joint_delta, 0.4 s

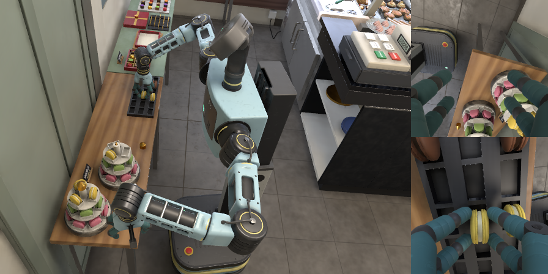R joints 83 98 -109 111 -99 66 30, 332 -472 42, 0 0 -100, -96 27 0, 16, tips 19 -16 131, 19 16 131, -19 17 132, -19 -17 131. L joints 107 86 -97 108 -76 93 30, 411 372 242, 2 -20 -98, 99 11 0, 63, tips 19 40 131, 19 -40 131, -19 -40 131, -19 40 131. Torso joints 691. Base. Camera 378 896 1203, -19 -66 -73, -98 16 11

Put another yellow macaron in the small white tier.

R533489576573522615600485t500503499i500496500m500494498r500505499 L500499500499500500500500t500500500i500500500m500500500r500500500 B500500500
